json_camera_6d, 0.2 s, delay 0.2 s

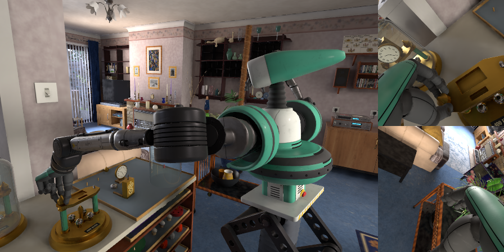R 397 -221 1260, -3 97 23, -67 -18 72, 96, tips 15 -12 123, 21 106 124, 4 106 125, -13 107 122, -28 104 102. L -389 223 639, -3 98 22, 86 13 -49, 14, tips 17 -31 124, 23 -61 124, 6 -61 124, -10 -40 61, -21 -40 55. Base. Camera 1332, 4 -97 -22
{"right": {"position": [0.397, -0.221, 1.260], "rotation": [-0.738, 0.133, -0.661, -0.674, -0.184, 0.715], "gripper": 0.096, "thumb": [0.015, -0.012, 0.123], "index": [0.021, 0.106, 0.124], "middle": [0.004, 0.106, 0.125], "ring": [-0.013, 0.107, 0.122], "little": [-0.028, 0.104, 0.102]}, "left": {"position": [-0.389, 0.223, 0.639], "rotation": [0.507, -0.173, 0.844, 0.861, 0.133, -0.491], "gripper": 0.014, "thumb": [0.017, -0.031, 0.124], "index": [0.023, -0.061, 0.124], "middle": [0.006, -0.061, 0.124], "ring": [-0.010, -0.040, 0.061], "little": [-0.021, -0.040, 0.055]}, "base": [0.000, 0.000, 0.000]}

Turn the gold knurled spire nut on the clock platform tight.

{"right": {"position": [0.396, -0.221, 1.259], "rotation": [-0.738, 0.134, -0.661, -0.674, -0.184, 0.715], "gripper": 0.096, "thumb": [0.015, -0.012, 0.123], "index": [0.021, 0.106, 0.124], "middle": [0.004, 0.106, 0.125], "ring": [-0.013, 0.107, 0.122], "little": [-0.028, 0.104, 0.102]}, "left": {"position": [-0.390, 0.222, 0.639], "rotation": [0.949, -0.038, 0.313, 0.313, 0.219, -0.924], "gripper": 0.000, "thumb": [0.018, -0.033, 0.124], "index": [0.023, -0.060, 0.124], "middle": [0.006, -0.060, 0.125], "ring": [-0.010, -0.040, 0.060], "little": [-0.021, -0.040, 0.055]}, "base": [0.000, 0.000, 0.000]}
